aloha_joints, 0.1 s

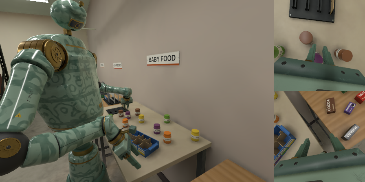R joints 3 50 -50 122 20 -75 -93, 338 -234 977, 58 2 -82, 2 -100 -1, 64. L joints -14 44 -4 101 54 -115 -23, 247 518 953, -13 46 -88, 96 29 1, 22. Torso joints 549. Base. Camera 346 -719 1388, 2 98 -21, 100 -3 -5
[-0.248, 0.763, -0.063, 1.767, 0.945, -2.009, -0.405, 0.20, 0.046, 0.870, -0.881, 2.130, 0.352, -1.304, -1.630, 0.59, 0.549, 0.000, 0.000, 0.000]

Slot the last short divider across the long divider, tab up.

[-0.278, 0.834, 0.003, 1.658, 0.968, -1.881, -0.491, 0.20, 0.046, 0.870, -0.881, 2.130, 0.353, -1.305, -1.630, 0.59, 0.549, 0.000, 0.000, 0.000]
